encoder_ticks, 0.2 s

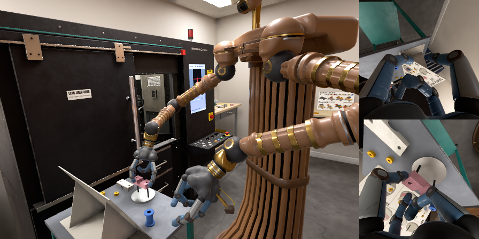R joints 46 60 -105 105 45 -62 -60, 676 -53 957, 32 28 -90, -61 79 2, 109, tips 0 -51 179, -26 0 113, 0 77 180, -43 0 179. L joints 91 84 -128 133 11 -41 -19, 570 383 1057, 70 -11 -71, 16 99 0, 70, tips 0 45 179, 33 0 179, 0 -45 179, 26 0 113. Torso joints 530. Base. Camera 665 937 1492, -22 -95 -22, -97 23 -5
2573,2729,851,3242,2564,1345,1371,109,0,-51,179,-26,0,113,0,77,180,-43,0,179,3079,3004,588,3565,2174,1579,1830,70,0,45,179,33,0,179,0,-45,179,26,0,113,530,0,0,2048

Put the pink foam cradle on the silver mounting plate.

2572,2727,850,3239,2563,1348,1370,94,0,-39,175,-26,0,113,0,61,179,-43,0,179,3079,3004,588,3564,2174,1579,1830,71,0,45,179,33,0,179,0,-45,179,26,0,114,530,0,0,2048
